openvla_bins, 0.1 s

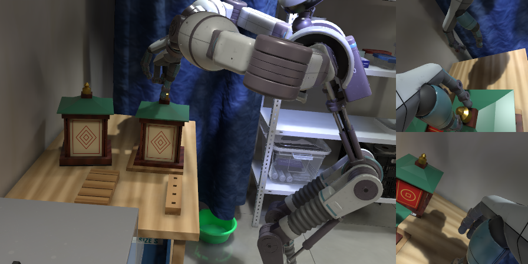R -155 -226 1533, -10 93 35, -100 -8 -5, 52, tips 21 22 153, 30 94 155, 6 94 154. L -112 -136 1320, -12 92 37, 59 36 -72, 0, tips 4 -44 154, 40 -73 155, 9 -55 88. Base. Camera 1410, 10 -93 -35

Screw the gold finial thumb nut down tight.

128 128 128 128 128 128 112 128 128 128 128 128 128 128 128 128 128 128 128 128 128 128 7 130 130 128 126 126 128 128 128 128 128 128 128
